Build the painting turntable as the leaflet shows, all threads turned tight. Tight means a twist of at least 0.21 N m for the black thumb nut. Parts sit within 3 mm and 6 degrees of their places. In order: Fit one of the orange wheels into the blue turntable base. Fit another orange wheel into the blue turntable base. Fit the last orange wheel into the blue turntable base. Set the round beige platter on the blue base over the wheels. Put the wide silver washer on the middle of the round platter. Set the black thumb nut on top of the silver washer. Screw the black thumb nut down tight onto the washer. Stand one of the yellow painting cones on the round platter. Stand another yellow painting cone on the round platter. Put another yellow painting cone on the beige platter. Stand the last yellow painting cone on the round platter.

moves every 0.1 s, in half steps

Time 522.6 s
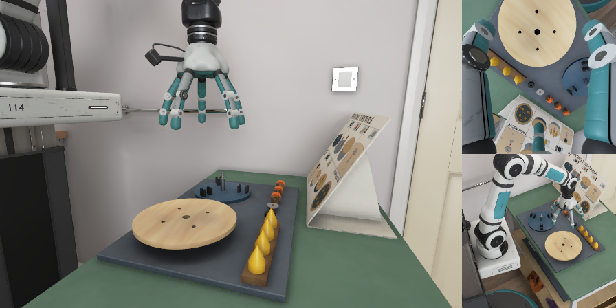C511 R486508382500600500545500589158t500410647i585472647m553573647r447573647l415472647e406384396

R498498499
Ri502499499l498499499
Ri510497495l490497495
Ri519494490l481494490
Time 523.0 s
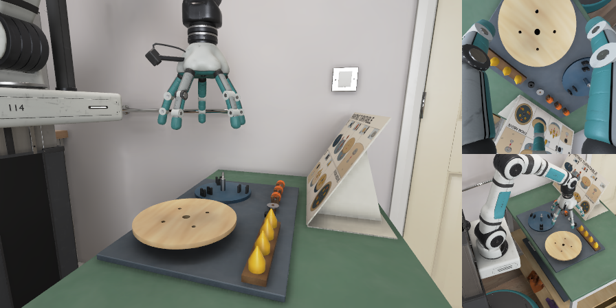C511 R486508382500600500545500589158t500410647i591470644m553573647r447573647l409470644e406384396

Ri518494489l482494489
Ri517495487l483495487
hold
Ri509497492l491497492
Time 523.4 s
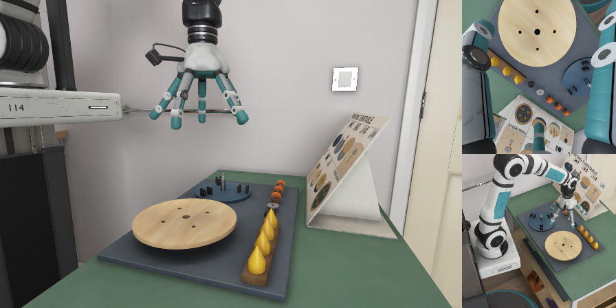C511 R486508382500600500545500589158t500410647i607465634m553573647r447573647l393465634e406384396

hold
Ri504499496l496499496
R496504500i502499498l498499498
R496518500e500518500
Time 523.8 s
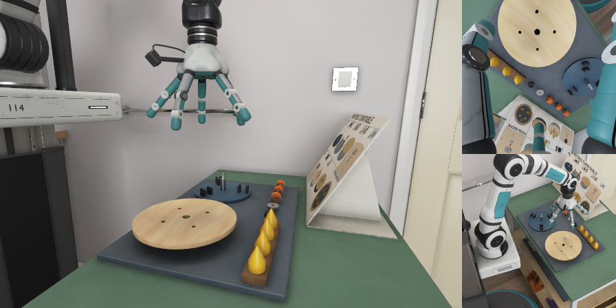C511 R486509382500600500545500589158t500410647i613463629m553573647r447573647l387463629e406384396

R497534498e500536500
R498546499e503546499
R498546499e503544499
R498540499e500542500
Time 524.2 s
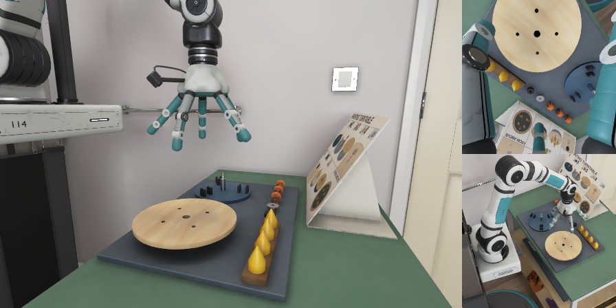C511 R486519382500600500545500589158t500410647i613463629m553573647r447573647l387463629e407392396

R497528498e493538500
hold
hold
hold
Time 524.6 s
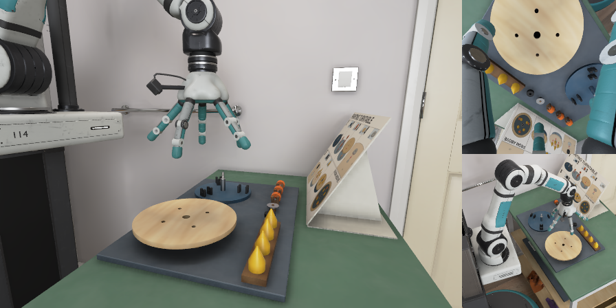C511 R486521382500600500545500589158t500410647i613463629m553573647r447573647l387463629e406397396

hold
hold
R507492508500508500500t500502500m499498500r501498500
R520486518500520500500t500506500m497496500r503496500
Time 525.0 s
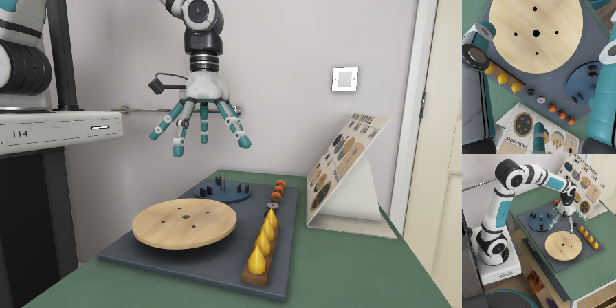C511 R488520383500600500549500587158t500412647i613463629m552571647r448571647l387463629e406397396

R540486535500536500500t500509500m495493500r505493500
R559490550500552500500t500510500m494492500r506492500
R577492563501568498500t500509500m494492500r506492500
R587494570501578498500t500507500m494492500r506492500
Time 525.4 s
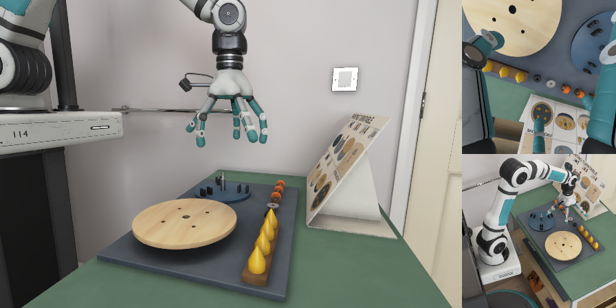C511 R502519395500600500580500559135t500424647i613463629m545561647r455561647l387463629e414401399

R591498575501582498500t500505500m494492500r506492500
R592506576501582498500t500505500m494491500r506491500
R587518573501578498500t500506500m494491500r506491500
R581534567501574498500t500507500m494491500r506491500
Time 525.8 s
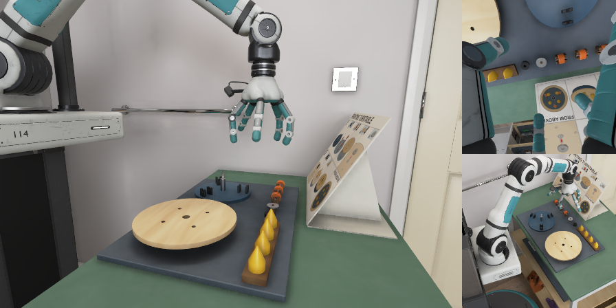C511 R522521411500600500600500504113t500431647i613463629m537551647r463551647l387463629e429411404

R568554558501562498500t500508500m493491500r507491500
R555572545501550498500t500508500m493491500r507491500
R534584529501534498500t500508500m493491500r507491500
R517586514501518498500t500508500m493491500r507491500
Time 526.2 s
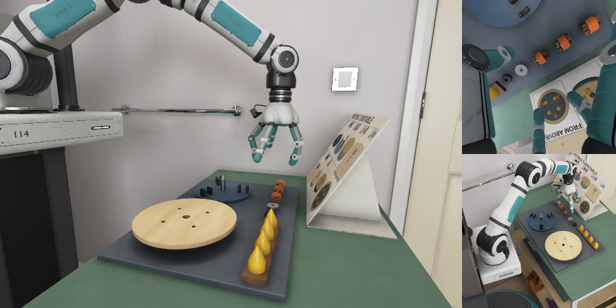C511 R533538419499600500596501472089t500442647i613463629m529540647r471540647l387463629e443426409

R507568504501508498500t500508500m493491500r507491500
R500546500t500509500m493490500r507490500
R497528498t500510500m493490500r507490500
R497516498t500511500m493490500r507490500
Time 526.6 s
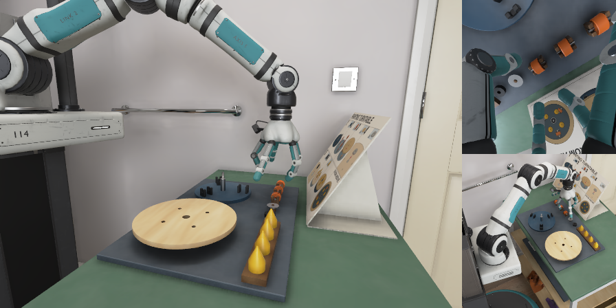C511 R534547420500600500595500470062t500453647i613463629m521529647r479529647l387463629e447432410

R497512498t500511499m496495499r504495499
R498510499t500511499m497496499r503496499
R498510499t500511500
R498510499t500503500
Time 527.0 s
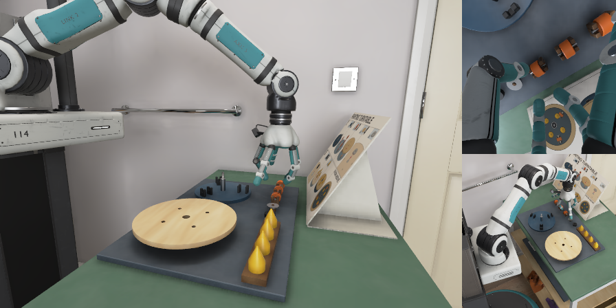C511 R534550420500600500595500470045t500467647i613463629m517524646r483524646l387463629e448433410

R498512499t500505498i498501502m496494498r504494498l502501502
R497512498t500501500i499500500m500499500r500499500l501500500
R497510498t500504501
R497510498i501500499l499500499
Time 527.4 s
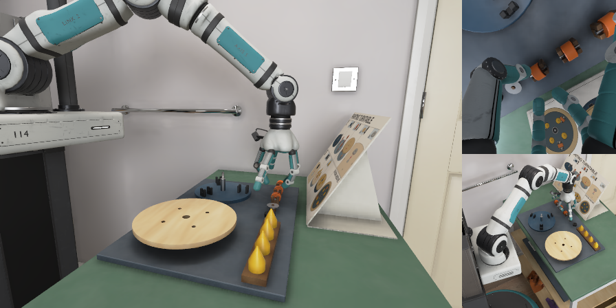C511 R534553420500600500595500470040t500470647i612463630m516522646r484522646l388463630e449434410

R498510499t500505498i500500501m497497499r503497499l500500501
R497510501t500501500i501500500m500501501r500501501l499500500
hold
R498500499
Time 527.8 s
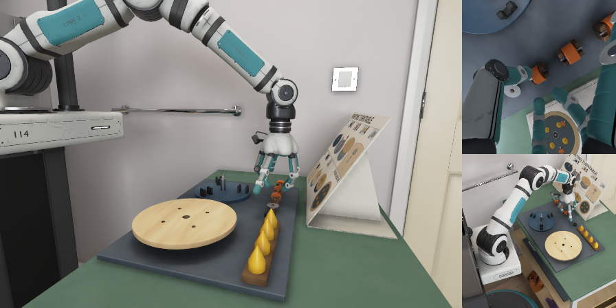C511 R534555420500600500595500470040t500472647i613463629m516523647r484522647l387463629e449436410

R498498499m501501500r499501500
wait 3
R497496498
hold
R497496498
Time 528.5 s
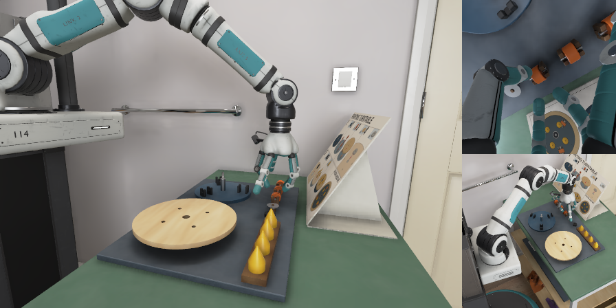C511 R534555420500600500595500470041t500472647i613463629m517523647r483523647l387463629e449436410

hold
hold
R495506501
R492516502501498498500
R495526501
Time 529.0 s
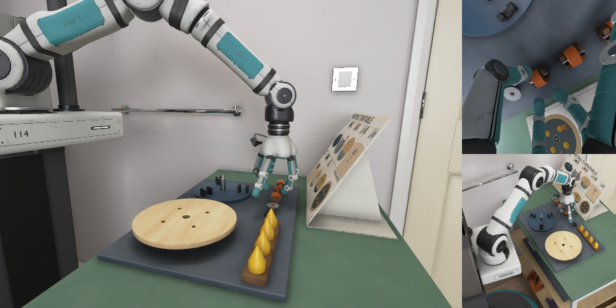C511 R533558420500600500596500471041t500472647i613463629m517523647r483523647l387463629e449436410

R497530498
R498526499
R498516499
R497508501
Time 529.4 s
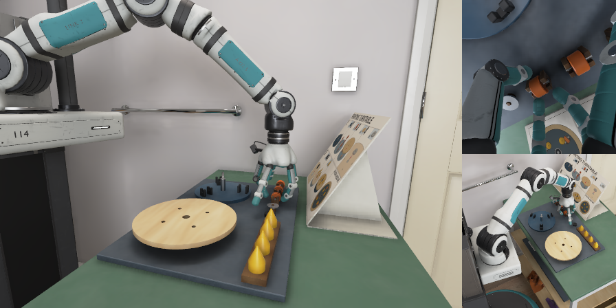C511 R533563420500600500596500471041t500472647i613463629m517523647r483523647l387463629e451439410

hold
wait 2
Rt500504500m498497500r502497500
Rt500506500m497496500r503496500
Rm497496500r503496500
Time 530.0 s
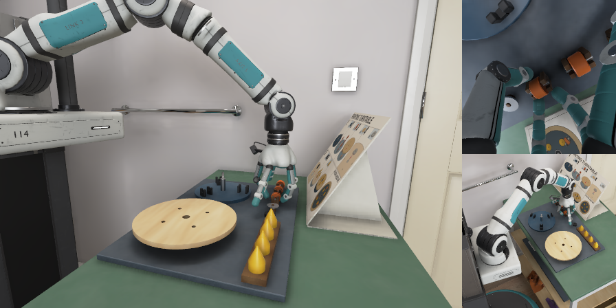C511 R533563420500600500596500471035t500475647i613463629m515521647r485521647l387463629e451439410

Rt500506500m497496500r503496500
Rt500505500m497496500r503496500
Rt500506500m497496500r503496500
Rt500502499m499498499r501498499
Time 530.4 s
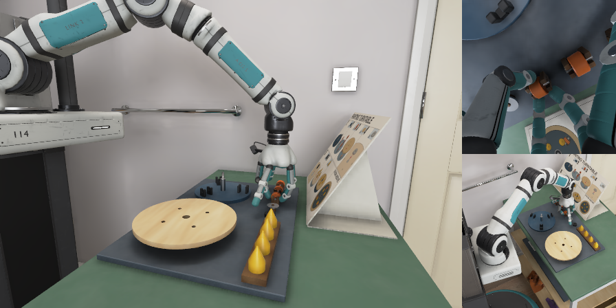C511 R533563420500600500596500471026t500480648i613463629m513518648r487518648l387463629e451439410

R497498498t500506497i498501501m497496497r503495497l502501501
Rt500509494i495502504m495493495r505493495l505502504
Rt500510494i494502505m494492495r506492495l506502505
R498490499t500509495i494502505l506502505
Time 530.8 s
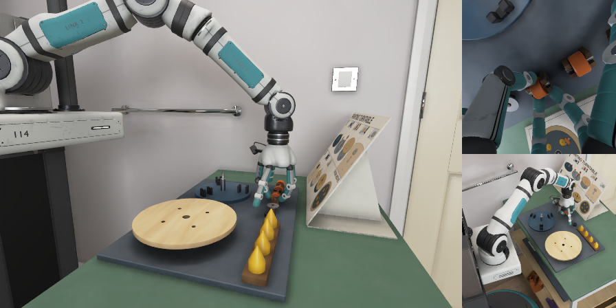C511 R533563420500600500596500471025t500481646i608465633m512517647r488517647l392465633e451439410

R498480499i494502505l506502505
R497464501i494502505l506502505
R496448500i494502504l506502504
R484440500502504501500i494502504l506502504
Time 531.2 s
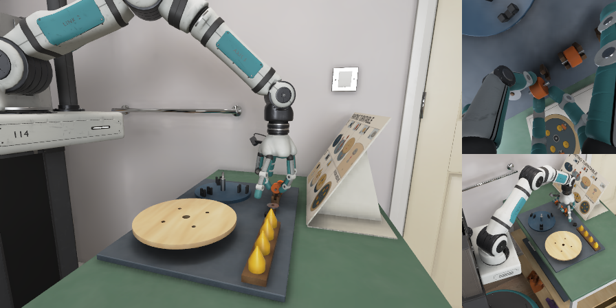C511 R533555420500600500595500470024t500481646i600468639m512517646r488517647l400468639e449435410

R462442501502510504500i493502504l507502504
R434454506504518505500i493502504l507502504
R408476512505528507500i494502504l506502504
R392492512507532508500i495502503l505502503
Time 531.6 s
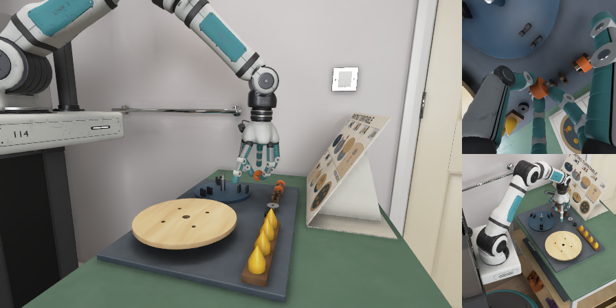C511 R517548422497600504589505455024t500481646i593470644m512517646r488517647l407470644e441423410

R385498512506534510500
R382498513507534511500i499500500l501500500
R382498513506534513500
R395506511505530512500i499500500l501500500
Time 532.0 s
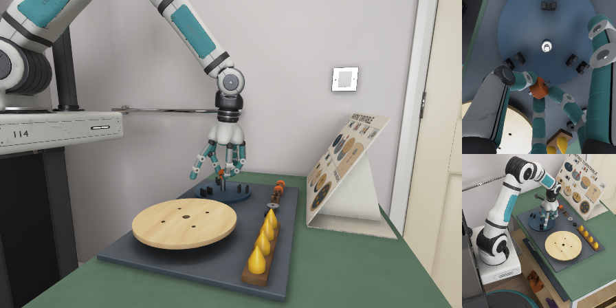C511 R492548426491599510575513435024t500481646i591470644m512517646r488517647l409470644e430412409

R414518509504524509500
R441528506503516506500
R473530503502508504500
R491524499
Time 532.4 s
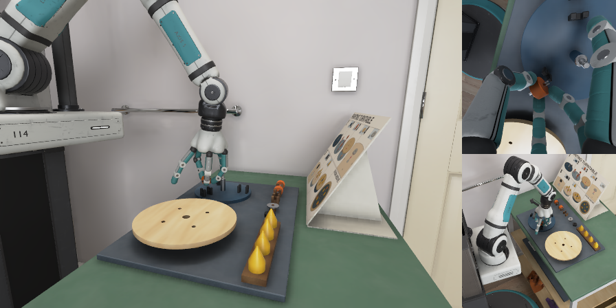C511 R482554427489598513567517428024t500481646i590471645m512517646r488517647l410471645e428410410

hold
hold
R497498501
hold
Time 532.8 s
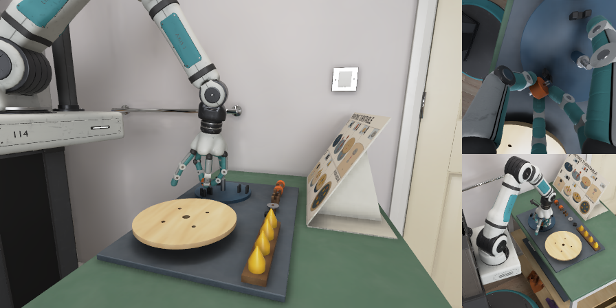C511 R482555427488598513567518428024t500481646i590471645m512517646r488517647l410471645e429411410

R498498499
hold
R499498497
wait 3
R498508499
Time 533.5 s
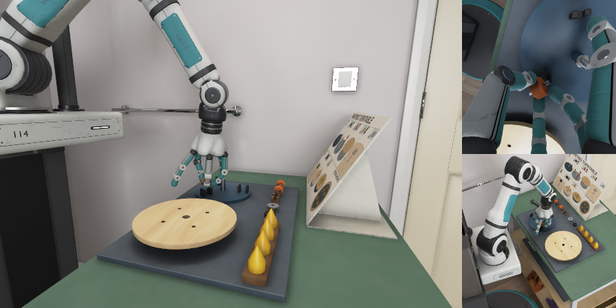C511 R482555427488598513567518428024t500481646i590471645m512517646r488517647l410471645e429411410

R498520499499500502500
R498522499
R498516499
hold
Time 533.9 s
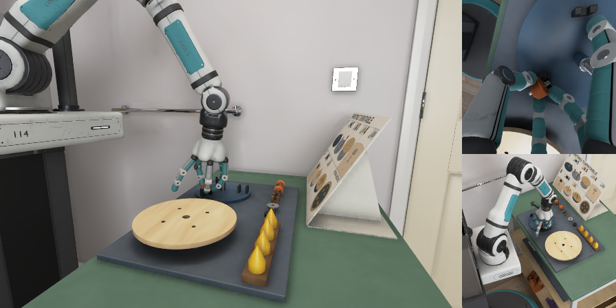C511 R483559427487598513567518428024t500481646i590471645m512517646r488517647l410471645e432414410

R497500501
hold
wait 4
R496500500t500508496i499500500m494494496r507493495l501500500
hold
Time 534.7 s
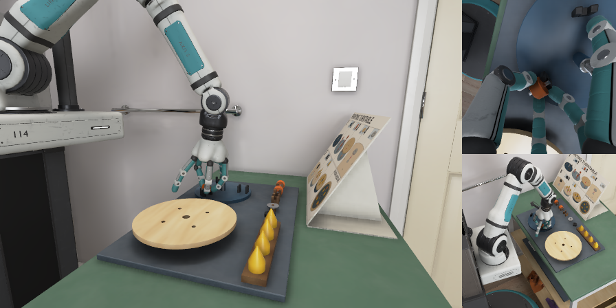C511 R482559427488598513567518428024t500481646i589471645m512517646r488517646l411471645e432414410

hold
hold
R498504499t500504498m497497498r503497498
R498508499t500501500m500500501r500500501
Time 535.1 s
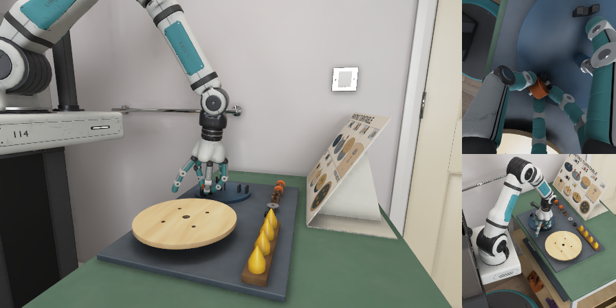C511 R482560427488598513567518428025t500481646i589471645m512517646r488517646l412471645e432414410

R498506499t500499500m500501500r500501500
Rm500501500
Rt500499499m501501499r500501499
Rt500499500i502500499r499501500l498500499
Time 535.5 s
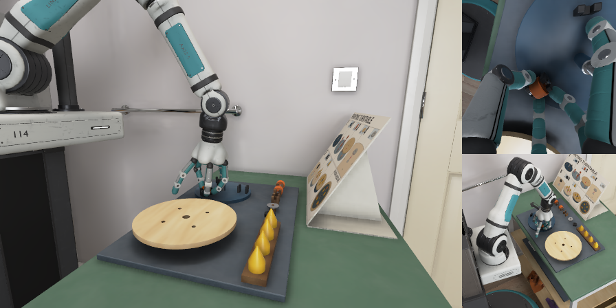C511 R482561427488598513567518428028t500479646i589471645m513519646r487519646l411471645e433415411

Rt500494500i503499499m503504500r497504500l497499499
Rt500493500i511496494m503505500r496505500l489496494
R498484499i513496492m503503500r498503500l487496492
R498470499i513496492l487496492
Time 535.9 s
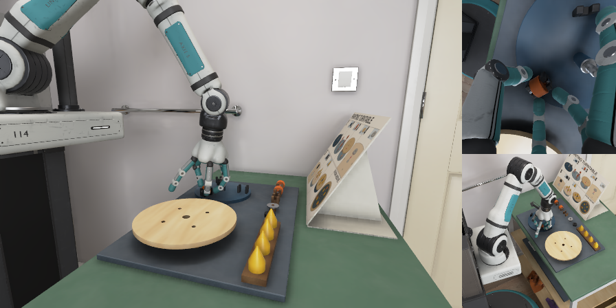C511 R482559427488598513567518428040t500472646i600467639m516523646r484523646l400467639e432414410

R502456501i511497492l489497492
R512448502499496497500i508497494l492497494
R541450505499488495500i507498494l493498494
R570458510497480494500i505498496l495498496
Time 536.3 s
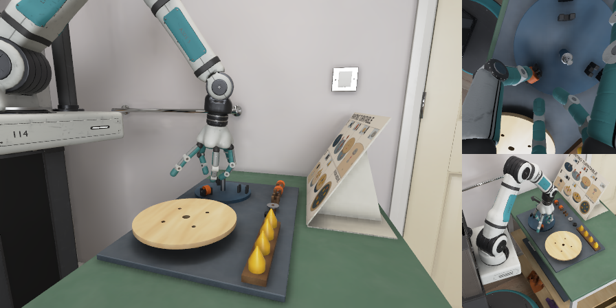C511 R489549428490599511571515432040t500472646i610464631m517523646r484523646l390464631e428410410

R593472514496474491500
R606482517496470491500
R610492517494470490500
R608498516494470490500
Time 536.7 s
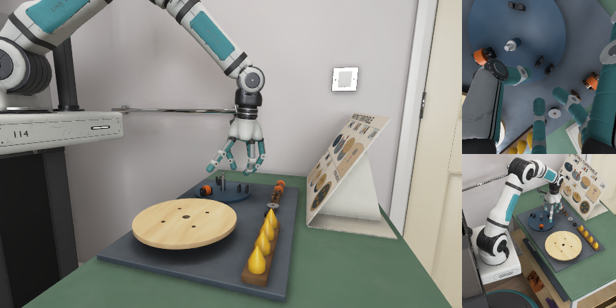C511 R512546431494600506585508449040t500472646i613463629m517523646r484523646l387463629e436418413

R607504515494470490500r499500500
R602510515494472490500
R589522514496476491500
R570532510495480493500
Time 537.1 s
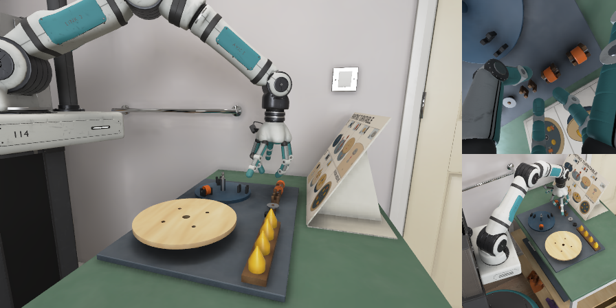C511 R533550434498600501594502466040t500472646i613463629m517523646r483523647l387463629e447433416

R540534507498486496500
R517530503499494497500
R503516499
hold
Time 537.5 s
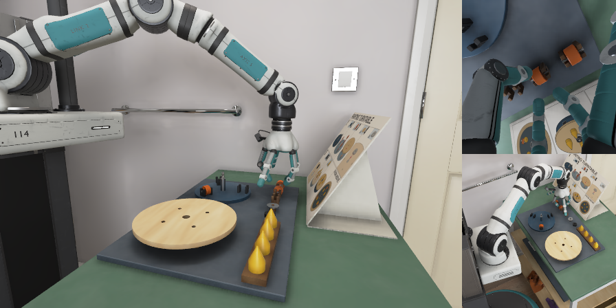C511 R538555434500600500596500471040t500472646i613463629m517523646r483523647l388463629e451441417

hold
R497508501501500498500
R497518501
R496526500
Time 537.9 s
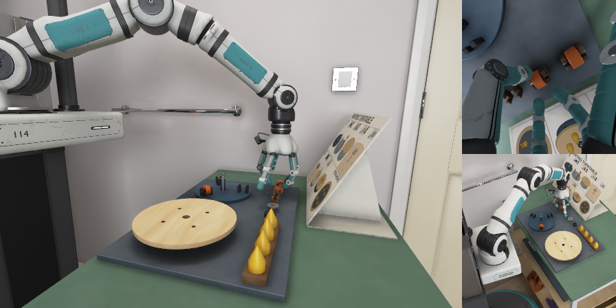C511 R537558434500600500596500471040t500472646i613463629m517523646r483523647l387463629e451442417

R498526499
R498522499
R498516499
hold
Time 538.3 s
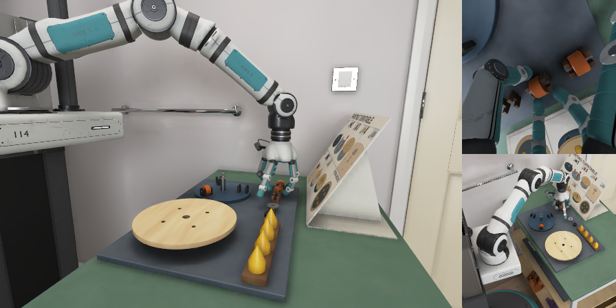C511 R538563434500600500596500470040t500472646i613463629m517523646r483523647l388463629e453445417

hold
hold
R496498500
Rt500501500m499499500r501499500
R498498499t500504500m497497500r503496500
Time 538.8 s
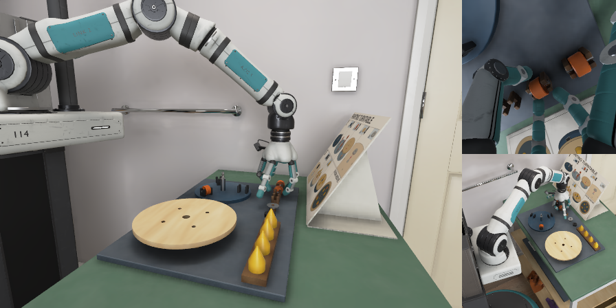C511 R537563434500600500596500470040t500472646i613463629m517523646r483523647l388463629e453445417

hold
Rt500504500m497497500r503496500
Rt500504500m497496500r503496500
Rt500504500r503496500
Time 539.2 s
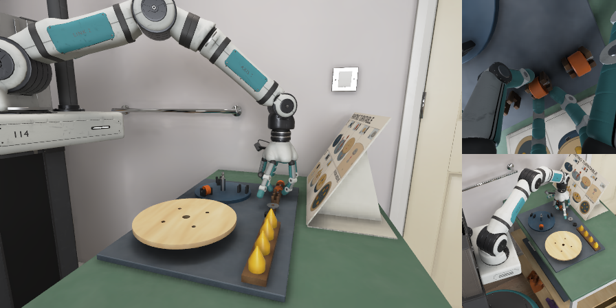C511 R538563434500600500596500470030t500477646i613463629m513519646r486518647l388463629e453445417

Rt500504500m497496500r504496500
Rt500501500m500499500r501499499
Rt500503498m498497498r503496497
Rt500507496i497501503m496494496r504494496l503501503
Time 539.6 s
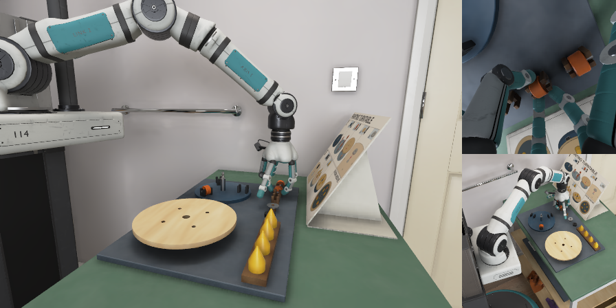C511 R538563434500600500596500470026t500479647i613463629m513517647r487517647l388463629e453445417

R496496500t500509495i494502506m495493495r506492495l506502506
R496486500i493502506m495493496l507502506
R497472501i493502505l507502505
R497454501t500507497i494502505l506502505
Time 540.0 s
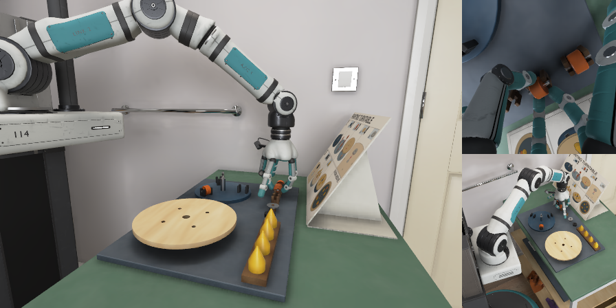C511 R538561434500600500596500471024t500480645i605465636m512517646r488517646l395465636e452443417

R493444500500498500500i494502504l506502504
R475440507499492502500i494502504r505493496l506502504
R453446517499486506500
R428464530498478508500t500508496i495502503m495494497l505502503
